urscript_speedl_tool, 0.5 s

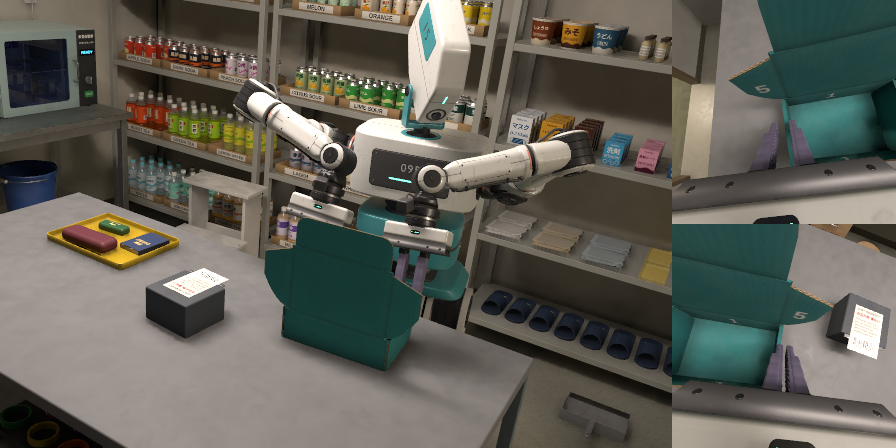R -22 609 1206, -24 90 -36, -91 -8 41, 6. L 190 612 1112, -11 90 -41, -90 8 43, 21. Base. Camera 718, 4 37 93, 100 -9 0

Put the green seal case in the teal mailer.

speedl(in_tool([-0.054, 0.242, -0.012, 0.02, 0.05, 0.03]), a=5) # right
rq_move(62) # right
speedl(in_tool([-0.111, -0.123, -0.129, -0.39, 0.03, 0.17]), a=5) # left
rq_move(136) # left
set_base([0.000, 0.000, 0.000])
